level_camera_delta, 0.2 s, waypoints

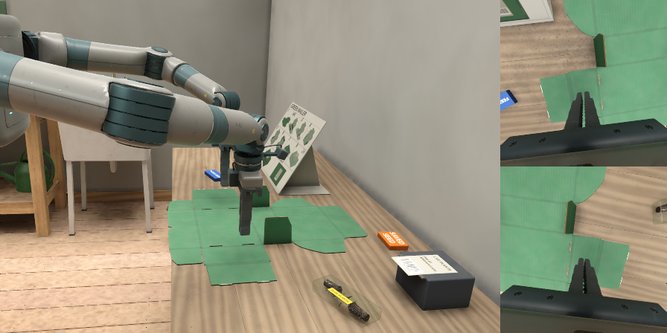R 8 469 970, -1 100 6, 20 6 -98, 3. L -61 470 1314, 2 100 -6, 20 -6 -98, 6. Base. Camera 542, 1 30 95, 100 -5 0

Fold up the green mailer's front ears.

R497530358497500500511 L443530630503500501508 B500500500
